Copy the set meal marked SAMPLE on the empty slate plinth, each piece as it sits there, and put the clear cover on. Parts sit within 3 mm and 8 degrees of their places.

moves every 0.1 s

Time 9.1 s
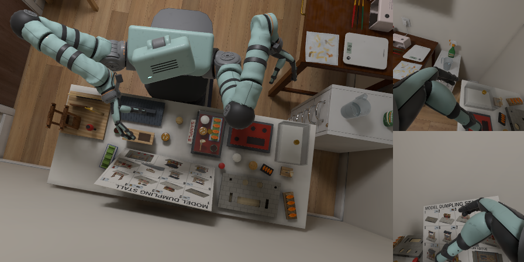C582 R451719289582545465467488406081t513490603i518589604m503590605e363696368 L578719328500557418408468478081t513510603i518411604m503411605e535693293

R500498501 L500499501
R500496502 L500497502e508504496
R500490503499500500500e501491501 L500490503499501501500e529504496
R501482504e502481503 L502481509498500501500e530493502
R501476505e504473504 L505473517496499500500e514476512
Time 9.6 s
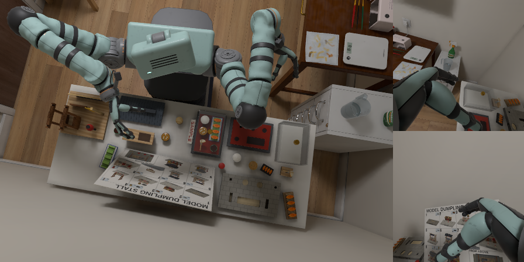C582 R452714289583544465467487406081t513490603i518589604m503590605e363693370 L579713330500556417408467478081t513510603i518411604m503410605e543692293

R500472505e505469506 L503467520494500500500e503464519
R499472503e506469506 L501464521494500500500e499462520
R499476501e506471504 L501468517496500500500e499467517
R499479499e505473502 L501473512497500501500e500471514
R500480499e504473502 L502474511497500501500e501472513
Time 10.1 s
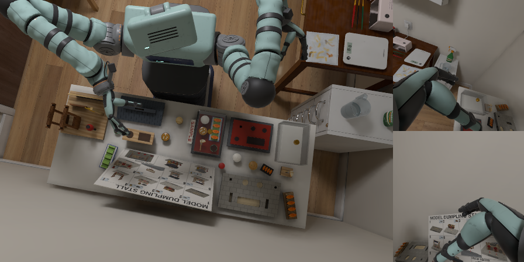C582 R451700290583544465468487406081t513490603i518589604m503590605e366676373 L580696339500548412408465481081t513510603i518411604m503410605e544672304

R500479501e504474502 L502474513496500500500e501471514
R500479502e503475501 L502475515496500500500e501471515
R500479501e503475500 L501475514497500500500e501472513
R500479500e504475500 L501475513497500500500e501473513
R500480500e503476501 L501475512497500501500e501473513
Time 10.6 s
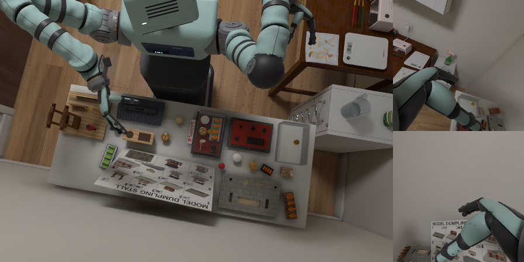C582 R452690290583544465468487406081t513490603i518589604m503590605e368662374 L580683346500543409408464483081t513510603i518411604m503410605e545655312

R500481500e503477500 L502476511497500501500e501473513
R499480499e502477499 L502476511497500500500e501473512
R499483499e501479497 L501479510497500500500e503475511
R500489500e500484495 L500485508e504481507
R500495500501500500500e499493496 L501492504
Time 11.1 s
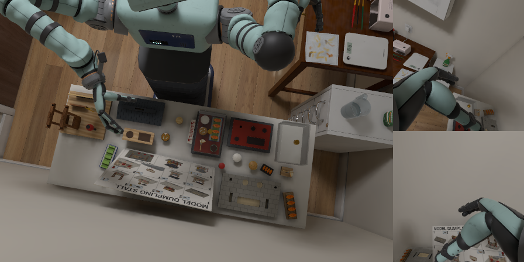C582 R451681289582544465467487406081t513490603i518589604m503590605e369650373 L581671351499538407409462485081t513510603i518411604m503410605e547641319

L501497501
R500499499 L500499500
hold
hold
hold
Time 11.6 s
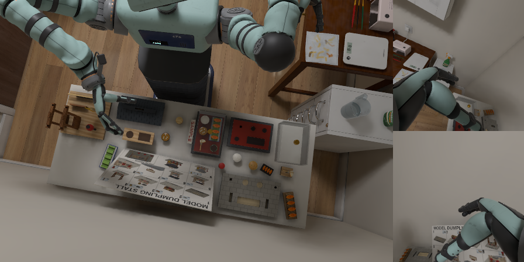C582 R451682288583545466468488406081t513490603i518589604m503590605e369650372 L581671351499538408409462485081t513510603i518411604m503410605e547641319

B500506500
B501519500
B502533500
B503545500
B503554500
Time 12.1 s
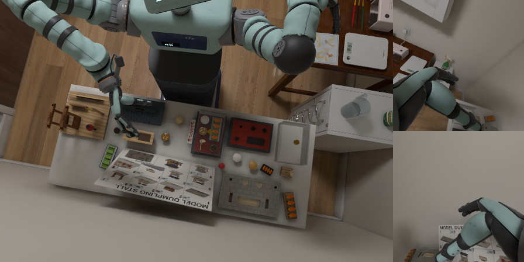C582 R463682287583544466467488406081t513490603i518589604m503590605e383650370 L593671349500538408409463485081t513510603i518411604m503410605e561641316

B504557500
B504554500
B503547500
B502536500
B501523500
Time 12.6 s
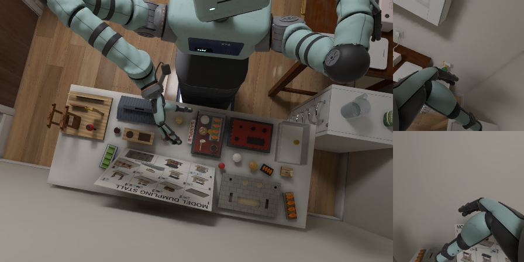C582 R493682281582545466468488406081t513490603i518589604m503590605e408651366 L622672343499538408409462485081t513510603i518411604m503410605e586641312

hold
hold
hold
hold
hold
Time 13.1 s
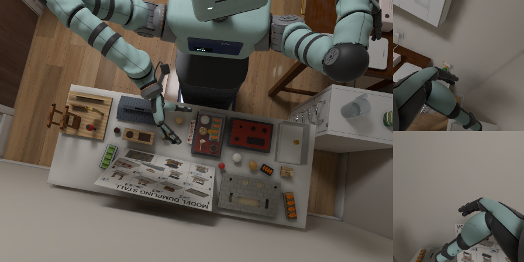C582 R492682281583545466468488406081t513490603i518589604m503590605e411650365 L622671344499538408409462485081t513510603i518411604m503410605e589641311

hold
hold
hold
hold
hold
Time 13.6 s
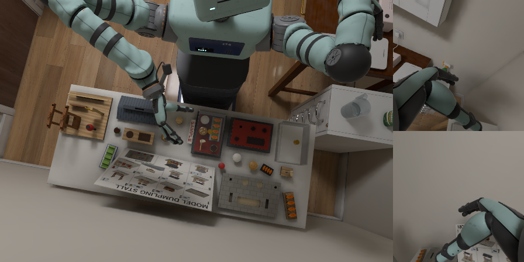C582 R493681281583545466468488406081t513490603i518589604m503590605e411650365 L623671344499538408409462485081t513510603i518411604m503410605e589641311

Ri499500500m500492500
Ri497500500m500471494
Ri496500500m501453476
Ri496500500m502457464
Rm502476467
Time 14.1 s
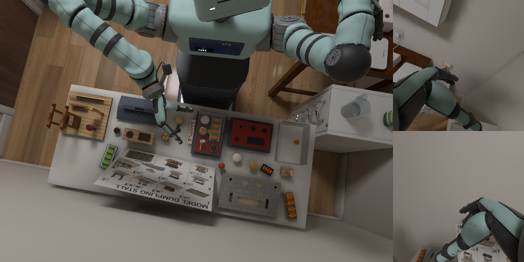C582 R493681281583545466468488406062t513490603i514589604m505540578e411650365 L623671343499538408409462485081t513510603i518411604m503410605e589641311

hold
Rm500498492
Rm500499495
hold
R498498500503501496500
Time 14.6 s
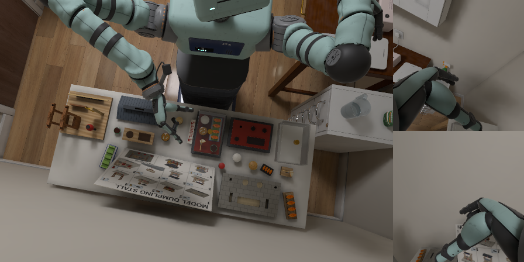C582 R493681281583544466467489406060t513489603i513588604m505536563e411650365 L623671343499538408409462485081t513510603i518411604m503410605e589641311

R492496499508504488500
R485495497514507477500e489510504
R478493495521510466500e485514506
R471491493527513455500e481519507
R464491492532515444500e478525509
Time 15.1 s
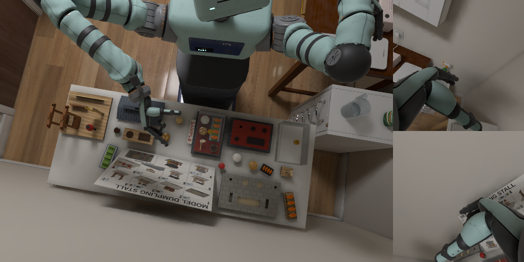C582 R482677278591501458463547420060t513489603i513588604m505536563e403657368 L623671343499538408409462485081t513510603i518411604m503410605e589641311

R457492490537517434500e476531511
R451494489541517425500e475536512
R444498488543515417500
R439504488544514410500
R436512489544512403500e481550514
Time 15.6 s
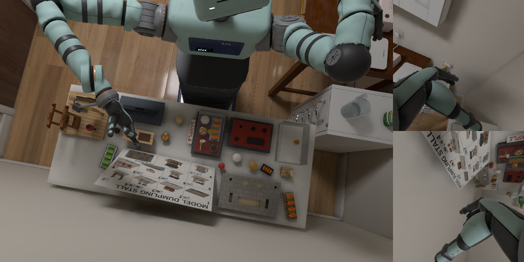C582 R449676269519455413571568481060t513489603i513588604m505536563e390678375 L623671344499538408409462485081t513510603i518411604m503410605e589641311

R437520491542509400500e485555514
R439528493539506397500e489556514
R443535494534504397500
R448540496529504399500
R454545498524503403500e503549511
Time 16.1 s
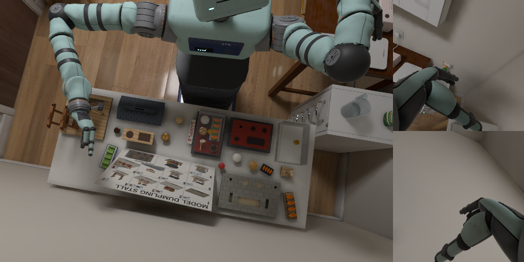C582 R416698266495533406543416468060t513489603i513588604m505536563e385709383 L623671344499538408409462485081t513510603i518411604m503410605e589641311

R460548499519504409500e506544510
R467548499515505417500e509543506
R476547500512505428500e510537505
R483543501509505439500e510530504
R488535502507505452500e508522504
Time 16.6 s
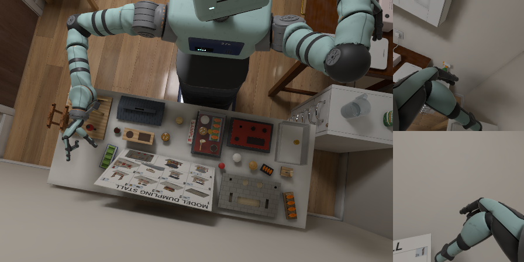C582 R402724265540528413427453451060t513489603i513588604m505536563e390731386 L623671344499538408409462485081t513510603i518411604m503410605e589641311

R493526502505505466500e506516502
R497516502503503479500e504510501
R500506501501501491500
hold
hold
hold
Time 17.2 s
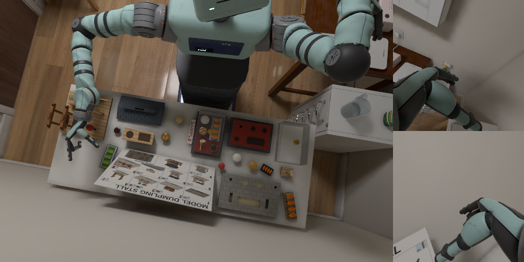C582 R400730266544520412415477452060t513489603i513588604m505536563e392736387 L623671344499538408409462485081t513510603i518411604m503410605e589641311

hold
R501497501
R502496502
hold
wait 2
R503506505504506499500t500505501i500495501
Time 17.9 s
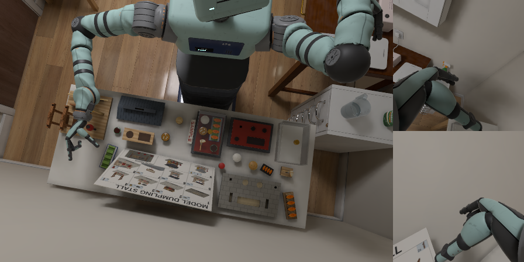C582 R401730266544520412415477452060t513489603i513588604m505536563e392736387 L623671344499538408409462485081t513510603i518411604m503410605e589641311

R506515509508511498500t500510501i500489501
R507518510511513498500t500512501i500488501e508516499
R507518509512514498500t500513500i500492499e508517495
R506517508511514497500t500512500i500492499e509518490
R506516507511514497500t500508500i500495500e515527486
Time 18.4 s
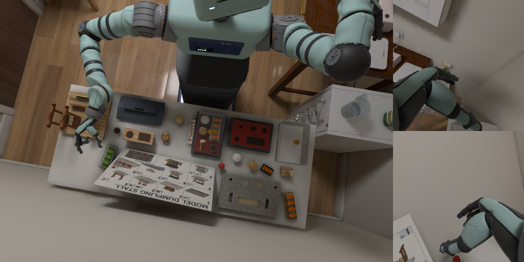C582 R403739270525534409406487469039t513504605i513574606m505536563e396744386 L623671344499538408409462485081t513510603i518411604m503410605e589641311

R506515506512514498500t500509500i500491500m500500499e517528482
R506515506512515498500t500501500i500498500e521530479
R505514506512515497500t500503500i500497500e527534476
R505514506512514497500t501509499i501490499m500500499e529531474
R505515505512515498500t500501500i500499500m500500501e536532472
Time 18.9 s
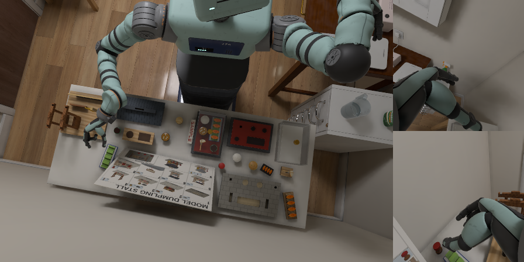C582 R405750274502554416400498496025t513513604i513565605m505536562e409761375 L623671344499538408409462485081t513510603i518411604m503410605e589641311

R504516505511515498500t500506499i500494499m500501500e540530471
R504517504511515497500t499497500i499504500m500500501e537523473
R503519503512515497500e540519473
R503521502512515497500e543516474
R502524500511514498500
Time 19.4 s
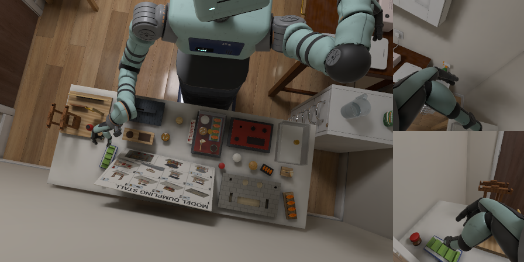C582 R406761276484572432403501524024t513514604i513565605m505536563e430773361 L623671343499538408409462485081t513510603i518411604m503410605e589641311

R500525496508510499500
R498522493504505499500
R498513495
hold
hold
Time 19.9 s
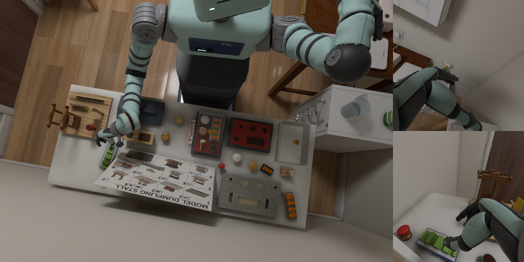C582 R405771273479577439406500533025t512513604i513565605m505536563e435774357 L623671343499538408409462485081t513510603i518411604m503410605e589641312

hold
hold
hold
R499499501
R499499500
hold
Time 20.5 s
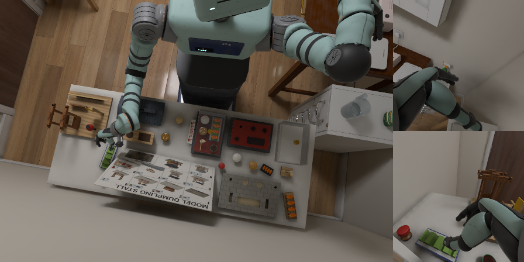C582 R405771273479577439405500533025t512513604i513565605m505536563e435774357 L623671343499538408409462485081t513510603i518411604m503410605e589641311

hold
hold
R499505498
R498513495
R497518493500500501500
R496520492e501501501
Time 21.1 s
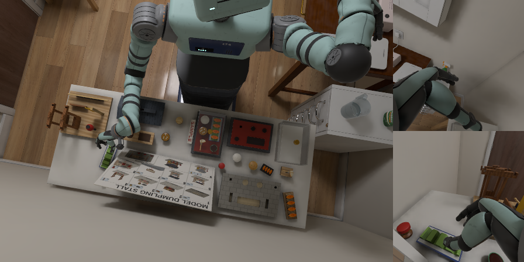C582 R404777271479577439405500533025t512513604i513565605m505536563e433774358 L623671344499538408409462485081t513510603i518411604m503410605e589641311

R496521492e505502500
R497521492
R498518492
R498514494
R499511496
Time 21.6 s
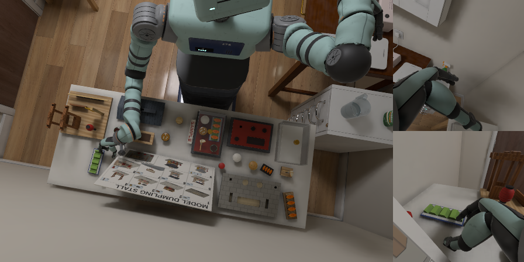C582 R402788266479577439405499533025t512513604i513565605m505536563e434774357 L623671343499538408409462485081t513510603i518411604m503410605e589641312

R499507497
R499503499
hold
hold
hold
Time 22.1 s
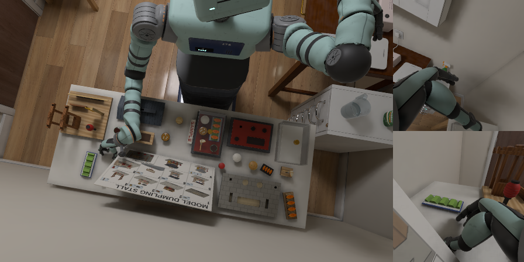C582 R402790265479577439405500533025t512513604i513565605m505536563e434774357 L623671344499538408409462485081t513510603i518411604m503410605e589641312

R501490504
R501483507
R495480506499499500500e494498502
R485481502499498500500
R471487494500496500500
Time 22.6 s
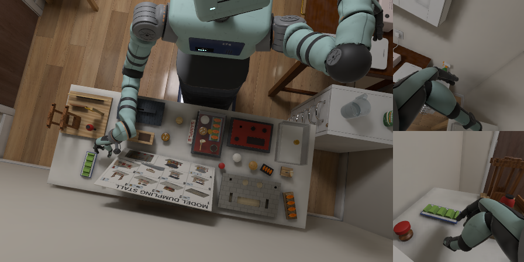C582 R398782266480576438405500530025t512513604i512565605m505536563e431773358 L623671344499538408409462485081t513510603i518411604m503410605e589641312

R462495488500494500500
R460500486500494500500e469482496
R465503486500495500500e472482495 L500499501
R478509488499497500500
R490515490
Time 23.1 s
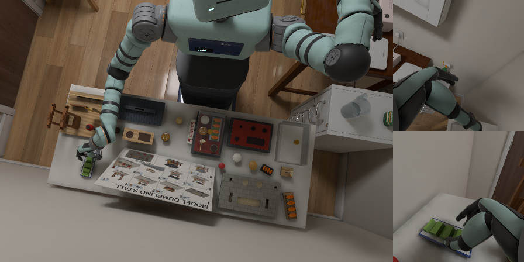C582 R381785259485576437403500523025t512513604i512565605m505536563e418765355 L623671343499538408409462485081t513510603i518411604m503410605e589641311

R496514492
R499511495500499500500
hold
R501500501
R501499501
hold
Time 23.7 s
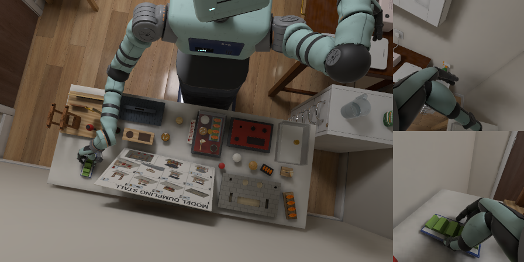C582 R380790257486576437402500522025t513513604i512565605m505536563e418764353 L623671344499538408409462485081t513510603i518411604m503410605e589641312

hold
R500497501
R500496501
hold
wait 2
R501499500
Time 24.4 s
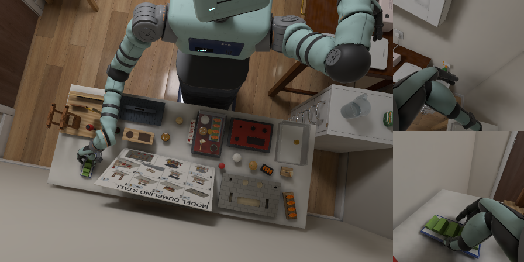C582 R380790257486576437402500522025t513513604i512565605m505536563e418764353 L623671343499538408409462485081t513510603i518411604m503410605e589641312

R502500500500501500500
hold
hold
hold
R500499501t500505500i500495500
hold
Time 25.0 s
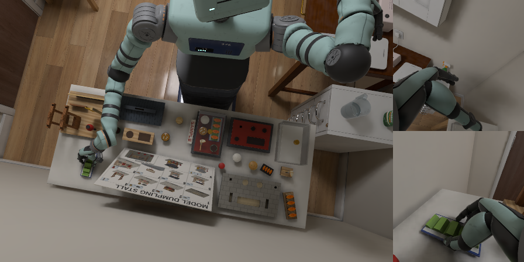C582 R380790256485576437403500523022t513515604i513563605m505536563e419764353 L623671343499538408409462485081t513510603i518411604m503410605e589641312

Rt500505500
Rt500501500i500499500
Rt500509499i501491499m500500499
Rt501518496i502482496m500500497
Rt502524493i503477493
Rt501520495i502480495m500500497
Rt500513497i501487497m500500497
R500498500t500510498i501489498
Rm500500497
R500497501
Rm500500497
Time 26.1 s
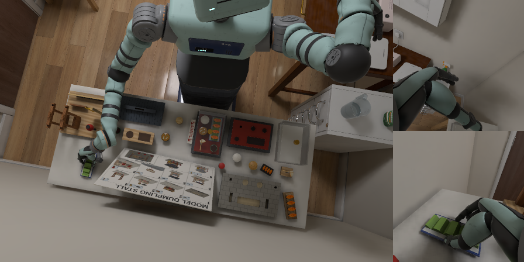C582 R380790256486576437403500523021t513516604i513563606m505536556e419764353 L623671343499538408409462485081t513510603i518411604m503410605e589641311

R501497501
R501493501
R501488501500499500500m500501498
R501480502500498500500
R502471503500496500500e492495502
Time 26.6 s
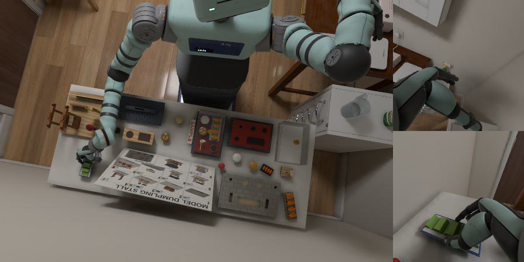C582 R380785257487576437402500521021t513516604i513563606m505537553e418764353 L623671343499538408409462485081t513510603i518411604m503410605e589641312

R506463507500495500500e491495506
R511458513500493500500t501512498i501488498e494498509
R518460521500492500500t501514497i501486497e497502514
R525466528500492500500t501517496i501484496e501506519
R530473532500491500500t501519495i502481495e504509522
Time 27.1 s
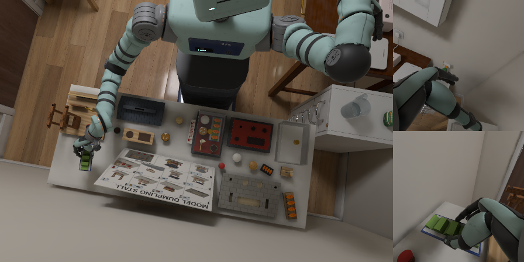C582 R388765265495576436400500508021t513516604i512563606m505537553e416764360 L623671343499538408409462485081t513510603i518411604m503410605e589641312

R533478533500490500500t502521495i503479494e506510522
R537482530500490500500t502524494i503477493e509510518
R543485523501489500500i503477493e512510511
R547487516501489500500e515509503
R550491509500489499500e517509496
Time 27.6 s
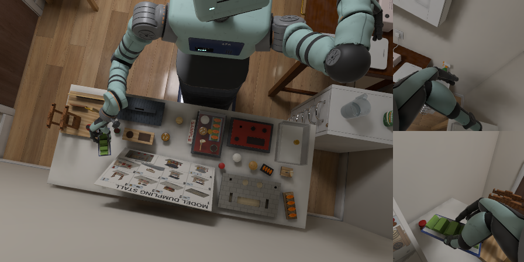C582 R410756279507576436401499488021t513516605i512562605m505537553e421770368 L623671344500538408409462485081t513510603i518411604m503410605e589641311

R551494501500488499500e517509491
R551496496500488499500e517507486
R551497492500488499500e517505483
R551498489501487500500e516503481
R539499490500489500500e512502485
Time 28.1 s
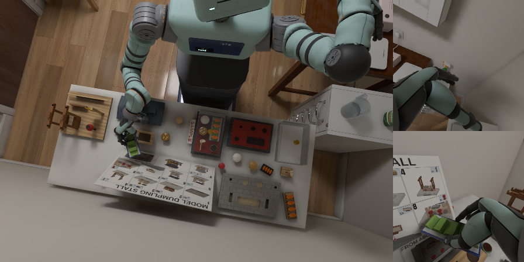C582 R438755276521577439406499467021t513516605i513562606m505537553e430773360 L623671343499538408409462485081t513510603i518411604m503410605e589641311

R518499496e505501493
Re501500498
R500498501t501517496i502484496
Rt501511498i501490498
R512499498500497499500
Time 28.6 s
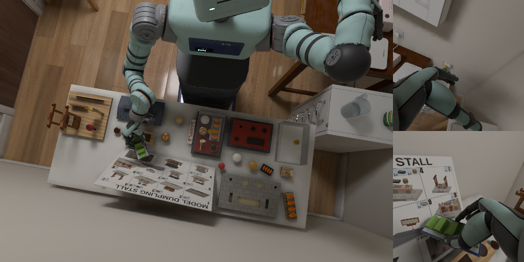C582 R443755275524576440407500462021t513516605i513563606m505537553e432774359 L623671344499538408409462485081t513510603i518411604m503410605e589641311

R532499492500492500500e509500487
R546499488500488500500e511498481
R550500488500487500500t501512498i501488498e513498480
R550499490500487500500t501514497i502486497e514498481
R550499492500487499500t501517496i502484496e515498481
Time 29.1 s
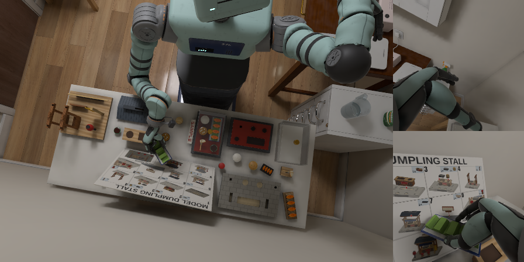C582 R467755269535577446417500445021t513516605i513563606m505537553e438773349 L623671343499538408409462485081t513510603i518411604m503410605e589641311

R550499494500487499500t501519495i502481495e515497482
R551499496500487499500t502521494i502479494e515497483
R551498498500487499500t502524493i502477493e516496484
R551499500500487500500e516496485
R551499502500487500500i503477493e511492481
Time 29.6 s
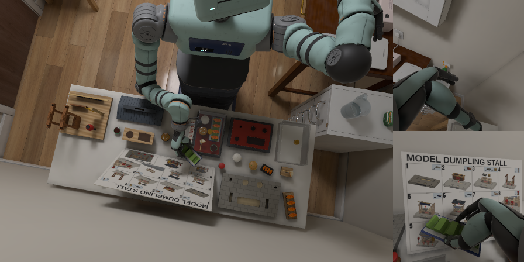C582 R495755267547577456432500427021t513516605i512562605m505537553e448771340 L623671343499538408409462485081t513510603i518411604m503410605e589641311

R551499505500487499500e507489478
R551499507500487499500e506487477
R550499508500487499500e509486477
R549500510500488499500e514489481
R549501511500489499500e520492486
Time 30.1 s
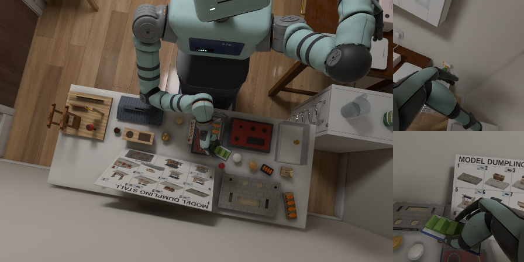C582 R524756270556577468451500413021t513516605i513563606m505537553e454765328 L623671343499538408409462485081t513510603i518411604m503410605e589641311

R550503511500489499500e522492488
R550506511500489499500e522492489
R548511512500489500500e521492491
R545516512500490500500e519493493
R542521512500491499500e516494495
